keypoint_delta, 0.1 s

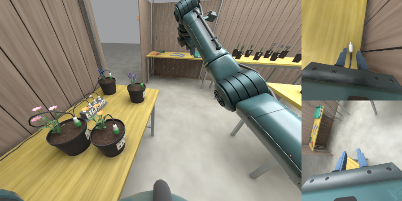R 202 83 568, 42 66 63, 38 50 -78, 30. L -769 485 122, -29 81 -51, -95 -17 27, 30. Base. Camera 546, 0 57 82, 100 0 0

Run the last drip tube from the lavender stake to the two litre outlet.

R500500500 L495516491491498503506502497
